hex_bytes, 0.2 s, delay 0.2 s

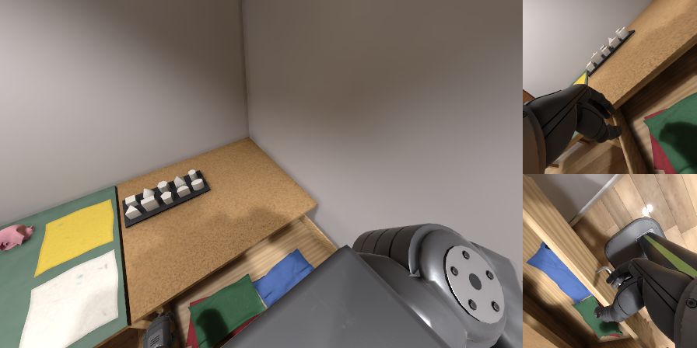R 169 699 -7, -68 24 70, 17 97 -17, 44, tips 12 11 104, 17 68 105, 4 68 105, -11 68 102, -23 70 92. L -255 666 28, -9 98 15, 54 17 -82, 22, tips 12 -22 105, 18 -56 105, 3 -57 105, -11 -57 102, -23 -59 92. Base. Camera 1497, 0 72 69, 100 0 0

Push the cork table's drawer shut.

7BE92C83085981080674C800800800800800800800800800800800800800800800800800800800800800BB1800800800800800800800800800800800800800800800800800800
